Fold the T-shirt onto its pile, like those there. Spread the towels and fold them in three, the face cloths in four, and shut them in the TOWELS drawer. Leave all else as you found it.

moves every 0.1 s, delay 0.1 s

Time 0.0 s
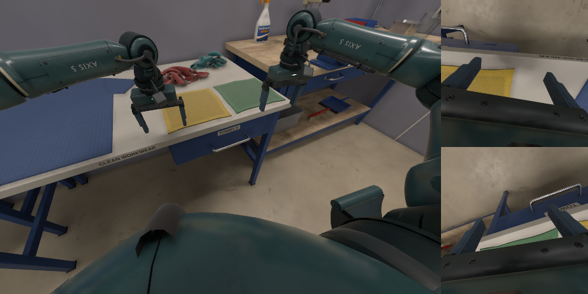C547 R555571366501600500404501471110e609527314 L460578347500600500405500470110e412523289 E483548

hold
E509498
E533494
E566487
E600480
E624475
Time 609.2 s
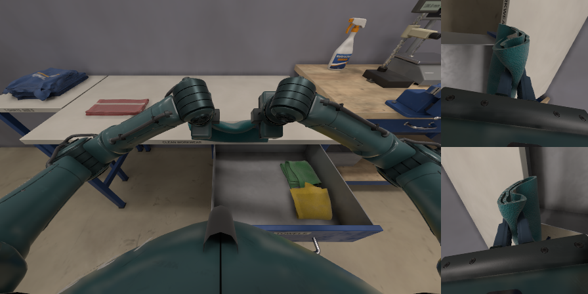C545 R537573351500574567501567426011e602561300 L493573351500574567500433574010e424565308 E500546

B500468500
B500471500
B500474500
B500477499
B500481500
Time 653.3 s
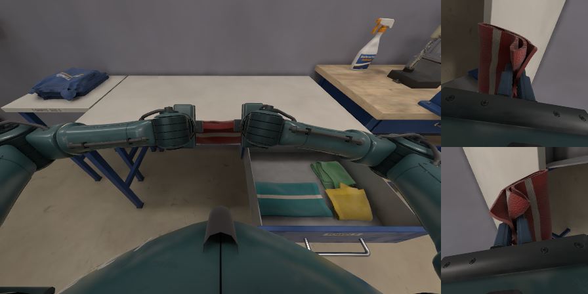C545 R525575355500556583500583444010e597559304 L482575354500556583500417556009e406551303 E500546

B501464500
B500462500
B500462500
B500461500
B500460500
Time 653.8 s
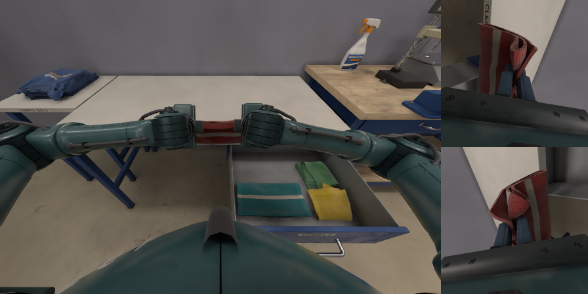C545 R525574355500556583500583444010e597559304 L482574354500556583500417556009e405552303 E500546

B500460500
B500461499
B500462499
B500462500
B500463500
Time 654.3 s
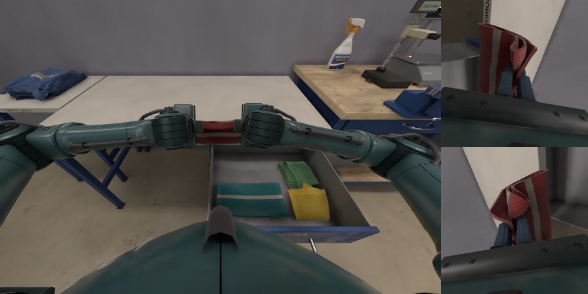C545 R525575355500556583500583444010e597559304 L482575354500556583500417556009e405551303 E500546

B501464500
B501466500
B500468500
B500470500
B500473500
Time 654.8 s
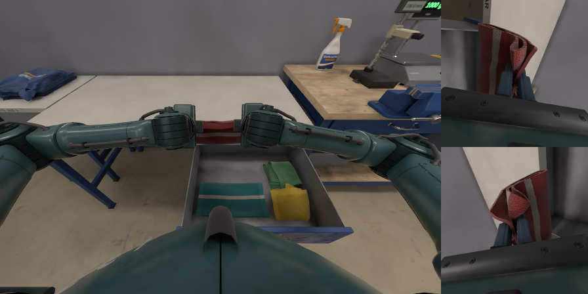C545 R525575355500556583500583444010e597559304 L482575354500556583500417556009e406551303 E500546

B500476500
B500478499
B500481499
B500484500
B500488500
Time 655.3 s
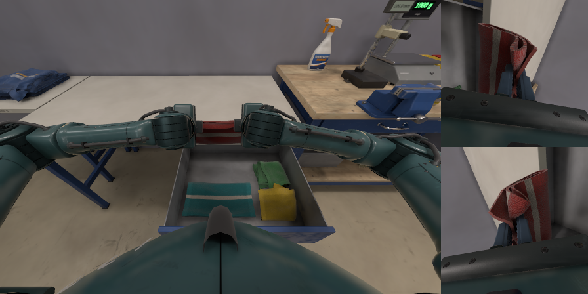C545 R525575355500556583500583444010e598559304 L482574354499556583500417556009e406551303 E500546

B500491500
B500494500
hold
hold
hold
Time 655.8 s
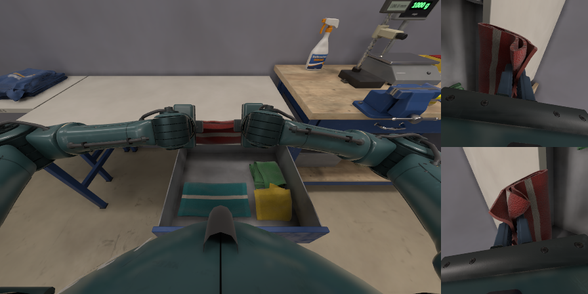C545 R525575355500556583500583444010e599559304 L482574354499556583500417556009e407551303 E500546

hold
hold
R500504500 L500504500
R500508501 L500508501
R500513501 L499513502
R499517501500500500500 L499517502
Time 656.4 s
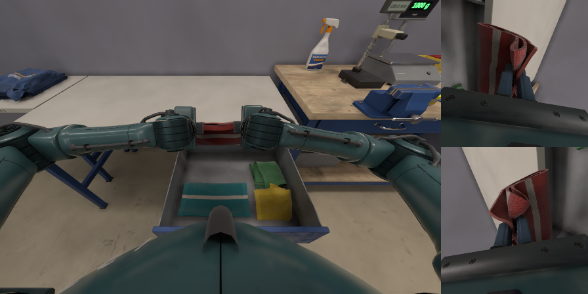C545 R526577355500556583500583444010e599560303 L482577355500556583500417556009e407552303 E500546

R499520502 L498520502500500500500
R499521502 L498521503
R499522502501500500500 L498523502500500499500
R499522503 L499523502
R498523503 L498523503501500500500
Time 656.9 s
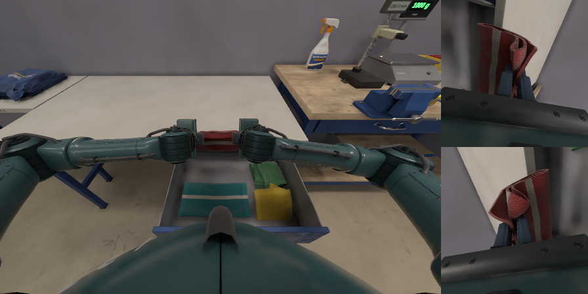C545 R525588356500555584500584445010e599565301 L481588356500555583500417555009e406558301 E500546

R498522503 L498522503
R498522502501500500500 L498522502
R499522502 L498522502501500500500
R498522502501501500500e497508497 L498522503e499507497
R498522503501500500500e497507498 L497522503501500500500e500506497
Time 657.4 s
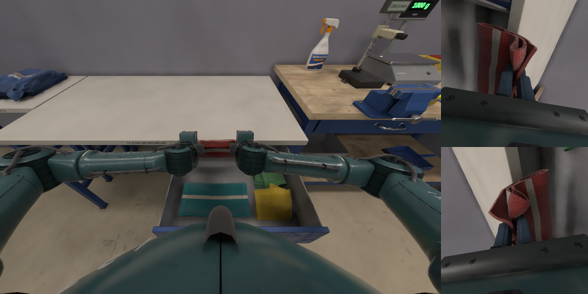C545 R524600357500554584500584446010e598570299 L480600357500553585500415553009e406564299 E500546

R498522503502500500500e497508497 L498522503
R498522504 L498522503501500500500
R498522505 L498522504
R499521507 L499521506
R500519510 L500519511
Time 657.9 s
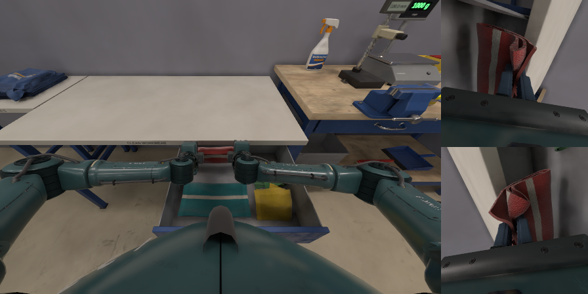C545 R523612360500552586500586448010e596575298 L479612360500552585500415552009e407568297 E500546

R500516514 L500516515
R500516515 L500516515
R500517513499500500500 L500517513499500500500
R500517505494500500500 L500517505494500500500
R499517498488500501500 L500517497488500500500
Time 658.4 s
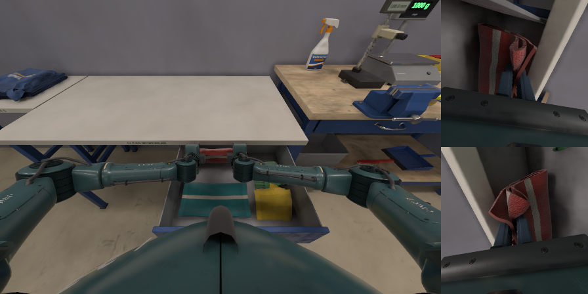C545 R523621366500553585501585447010e593578297 L479622367500553585500415553009e410572297 E500546

R500515493484500500500 L500516493484500500500e501492505
R500515490482500500500 L500515490482500500500e501491506
R500516486482500500500e499494505 L500516486482500500500e501493504
R500517482483500500500 L500517481482500500500
R500516479484499500500 L500516479483500500500
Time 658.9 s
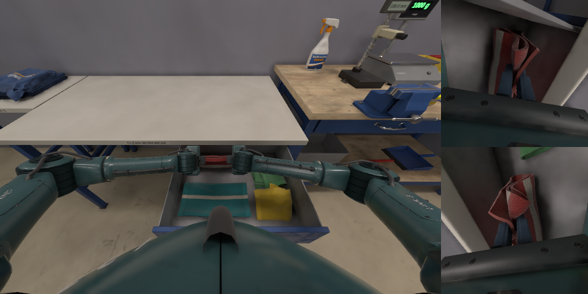C545 R523630361500575566500566425010e592577299 L479630361500575566500434575009e411569299 E500546

R500516478485500500500 L500515479485500500500
R500514480487500500500 L500514480488500500500
R500511482489500500500 L500511482490500500500
R500508486492500500500 L499508485492500500500
R500505490495500500500 L499505490494500500500
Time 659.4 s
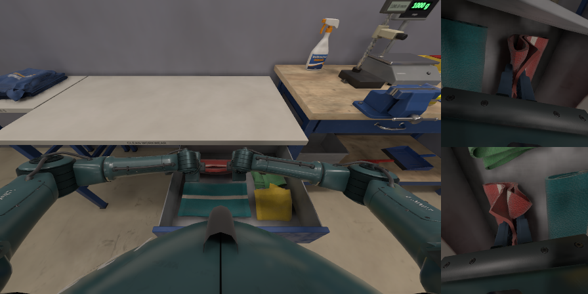C545 R523637351500588547500547412010e592577299 L479637351500588547500453588009e411570299 E500546

R500503494 L500503494
hold
R500500500499500500500
hold
hold
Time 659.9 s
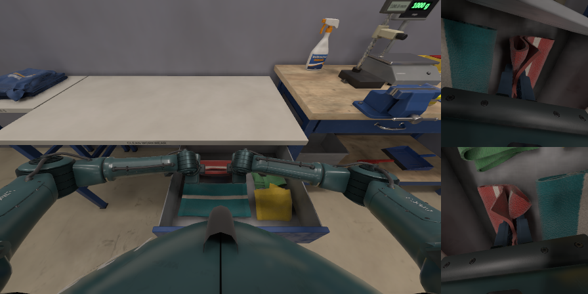C545 R523638349500590544500544410010e592578298 L479638349500590544500456590009e411570299 E500546

hold
R501501501 L500501501
R501502502 L500501503
R500502504 L500502505
R500502505 L500502506
R500501507500499499500 L500501507
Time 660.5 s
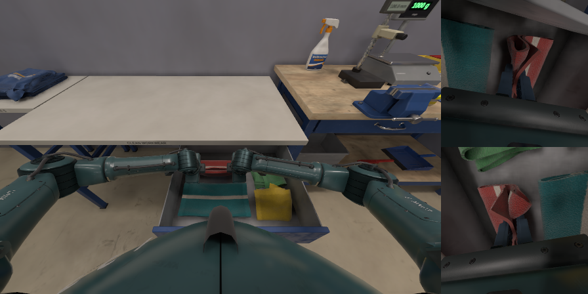C545 R523639350500590544500544410010e592578298 L479639350500590544500456590009e411570299 E500546

R500500508 L500500508
R500500508 L499500509500500501500
R500500508 L500500508
R500500508 L500500508
R500500508500500500500 L500500508501500500500
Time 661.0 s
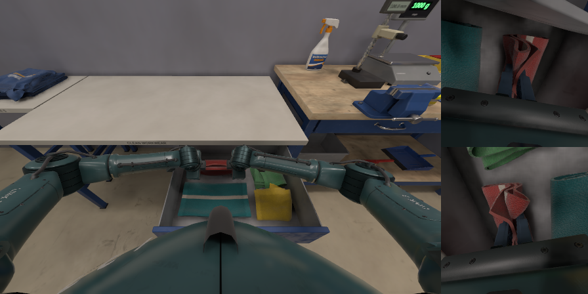C545 R523639354500590544501544410010e590577299 L479639355499590544500456590009e413570300 E500546

R500500508501500500500 L500500508
R500500507 L500500507
R500500506 L500500505
R500500504 L500500504
hold
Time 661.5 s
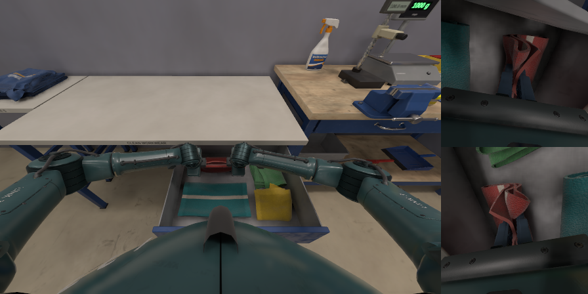C545 R523639358500589545501545411010e589577300 L479639358499589545500455589009e414570301 E500546

hold
R500500500500500500500
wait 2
R500500499 L500500499
R500500497 L500500497
R500500496 L500501496
R500500495 L499501495
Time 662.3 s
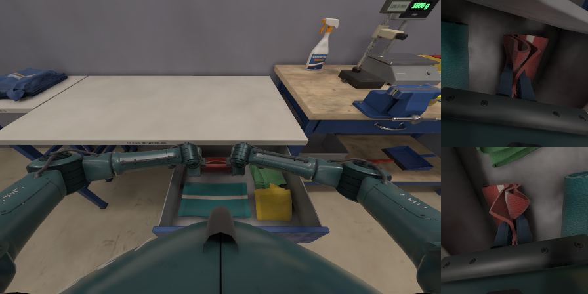C545 R523639358500589545501545411010e589577300 L479639358500589545500455589009e414570301 E500546

R500500494499500501500 L499500494
R500501493 L500500493499500499500
R500501494499500500500 L500501494
R500500495 L499501495
R500500496499501500500 L500500496
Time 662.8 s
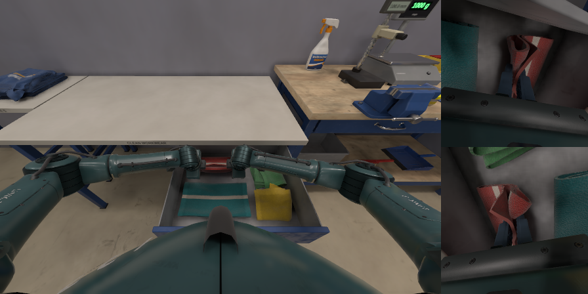C545 R523639355500589545500545411010e590577299 L479639355500589545500455589009e413570300 E500546

R501500497 L500500497
R500500498499500500500 L500500498
hold
hold
hold
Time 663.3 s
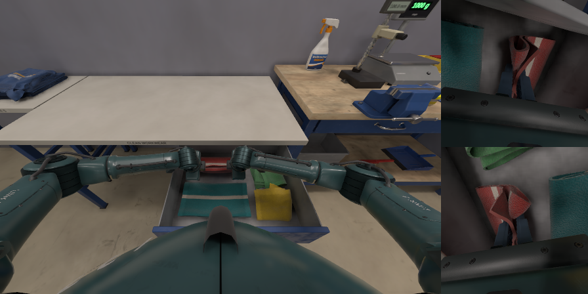C545 R523639354500590544500544410010e591578299 L479639354500589545500455589009e412570299 E500546

hold
R500500499500500500510 L500500500499500500510
R500500499500500500516 L500500499499500500516
R500500498 L500499498
R500499496499500500514 L501498496500500500514e499496502
R500498495 L500498495
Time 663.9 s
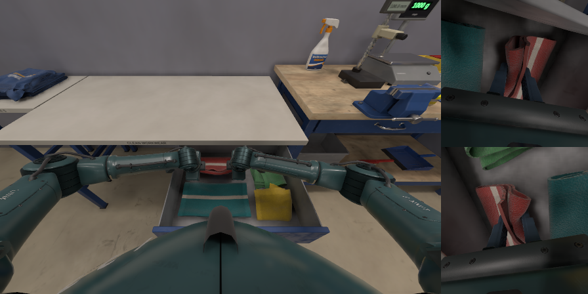C545 R523639353500590544500544410030e591578299 L479639353500590544500456590029e412570299 E500546

R500497494500500500516 L500497494499500501517
R500494491 L500494490
R501491487500500500506e506495500 L500490487500500500506
R501486484501500500500 L499486484501500500500
R500482483502500500500 L499482483502500500500
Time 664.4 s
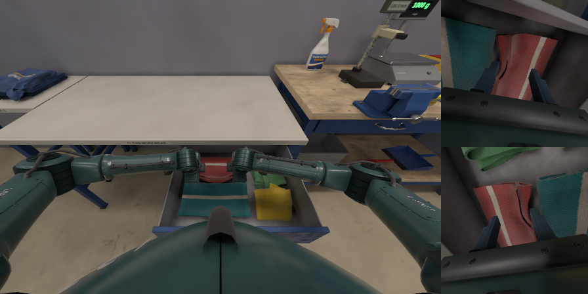C545 R523636348500590544500544410054e593577298 L479636348500590544500456590054e411568299 E500546

R500479486502500500500 L500479486503500500500
R502476489503500500500 L499477489503500500500
R502475491503500500500 L498475492503500500500
R503475492504500499503 L497474493504500500503
R504475493504500499500 L497475493504500500500
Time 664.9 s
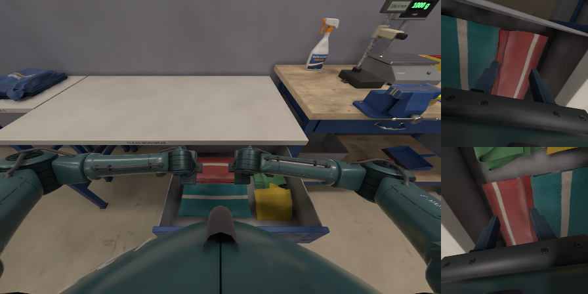C545 R523623341500587549500549413054e597574298 L478623341500587549500451587054e406565298 E500546

R504474494505500500500 L496475494505500500500
R505474494505500500500 L495474494505500500500
R506475493505500500500 L494475493505500500500
R507476493505500500500 L493475493505500500500
R508476493505500500500 L492476493505500500500
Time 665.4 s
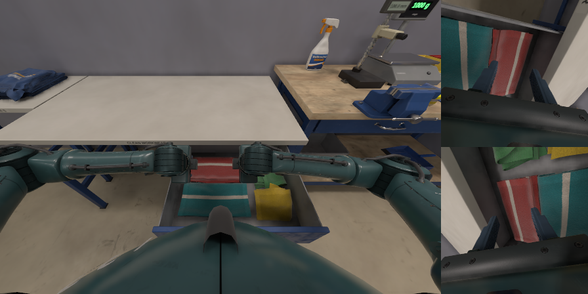C545 R526609337500582557500557418057e601570298 L476609337500582557500443582057e401560296 E500546

R510476493505500500500 L491477494505500500500e490487496
R511477494505500500500 L490477494505500500500
R511479495505500499500 L490478494505500501500
R510481495505500499500 L490481495505500501500
R508485496504500500500e507491498 L492485497504500500500
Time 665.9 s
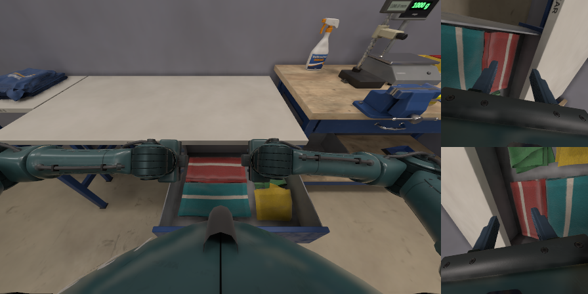C545 R531597334500577564500564423057e606565297 L470597334500577564501436577057e396555294 E500546

R506490497503500500500e506492499 L494489498
R503495499 L497495499501500500500
hold
hold
hold
R501502498497502500500
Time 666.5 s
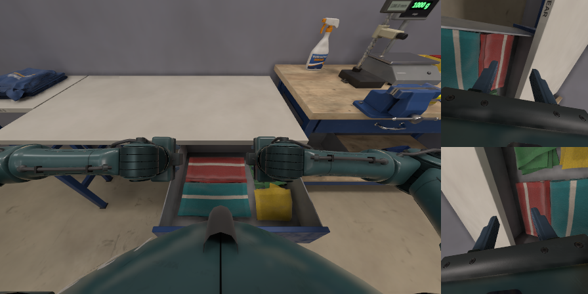C545 R534593333500574567500567426057e608562296 L468593333500575567500433575057e393553291 E500546

R503503497495504501500
R504505496492506501500
R506506495490508501500
R507507494488509502500
R508508493486510503500
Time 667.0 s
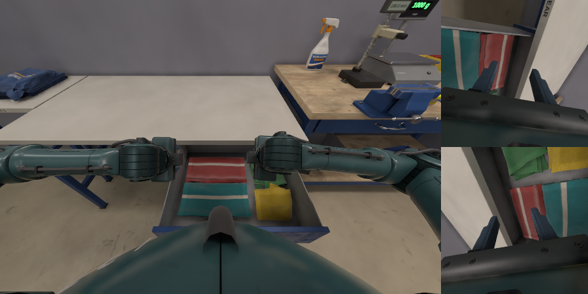C545 R535595331504581558493558419057e607563297 L468593333500575567500433575057e393553292 E500546

R508509493486511503500
R508509493487511503497e502498499
R508509492487511503500e505497498
R508509492488512504500e504495498
R507510492488513505500
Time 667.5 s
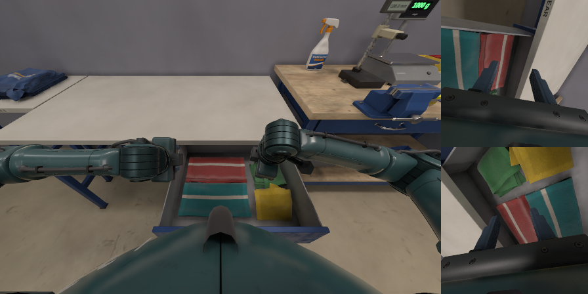C545 R540600328508593535473536411054e608563296 L468593333500575567500433575057e393553292 E500546

R507510492489513505500 L500499500
R506511492490514505500
R505511492492514505497
R505512491493515504500
R505512490494516503500
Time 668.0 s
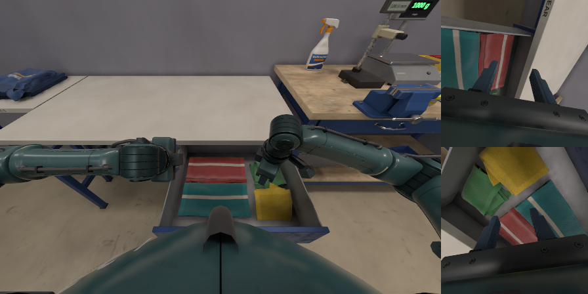C545 R543606323505599515448515416051e611565293 L468593333500575567500433575057e393553292 E500546

R503512490496517502500
R502513490498517501500
R501511491498517500500
R501510492497517498497
R500509494496516497500e496501504
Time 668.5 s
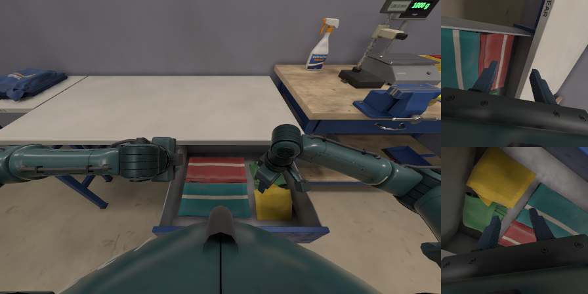C545 R545612318505600506424508435051e612569289 L468593333500575567500433575057e393553292 E500546

R500508494495516497500e496494507
R500506494494516497500e495491509
R500506494494516497500e496492508
R500507494493516497500e497493507
R500508494492515497497e497494506
